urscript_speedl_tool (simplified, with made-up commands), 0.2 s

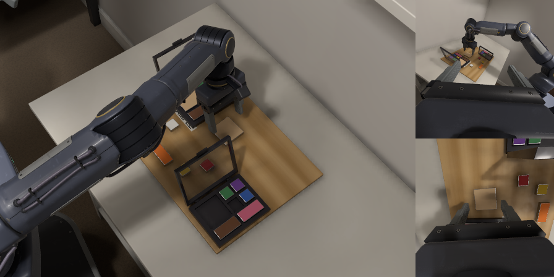R 69 1051 688, 16 97 -18, -76 0 -65, 73. L -344 790 829, 82 26 -51, -44 -27 -85, 110. Base. Camera 1110, 2 86 51, 100 -3 0

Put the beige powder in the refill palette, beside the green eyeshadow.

right: speedl(in_tool([0.011, 0.005, 0.076, -0.01, 0.04, 0.04]), a=5)
right: rq_move(85)
left: speedl(in_tool([0.000, 0.000, 0.000, 0.00, 0.00, 0.00]), a=5)
left: rq_move(0)
set_base([0.000, 0.000, 0.00])
